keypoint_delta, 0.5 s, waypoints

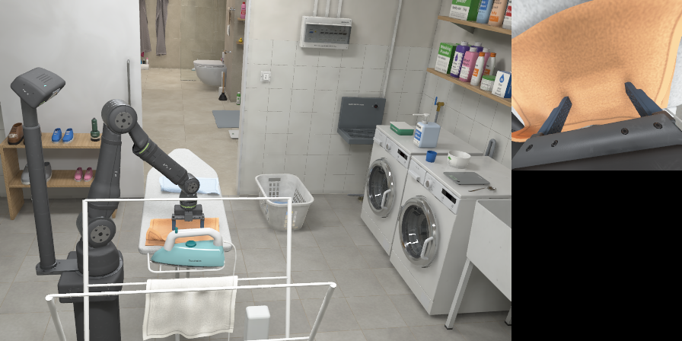R -211 1027 1695, 0 100 0, 99 0 16, 100. Camera 1928, 3 39 92, 100 -7 0

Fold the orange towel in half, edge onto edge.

R514501526
